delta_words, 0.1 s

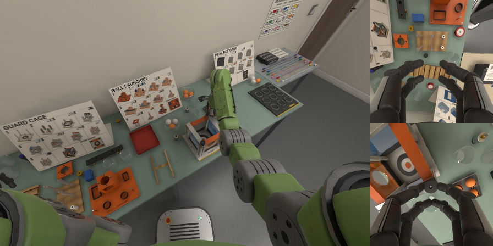R 162 664 547, 0 100 0, -7 0 100, 21, tips 18 -19 147, 18 18 146, -18 6 144, -18 -5 144. L -627 550 85, 1 100 0, 52 0 -86, 30, tips 18 23 146, 18 -23 147, -18 -23 147, -18 23 146. Base. Camera 834, 0 81 58, 100 0 0

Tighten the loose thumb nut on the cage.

R left 2 down 1 near 8 cw 27 close 15t500511496i501486495m500492496r500507497 L right 0 open 1t500500500i500500500m500501500r500500500 B500500500
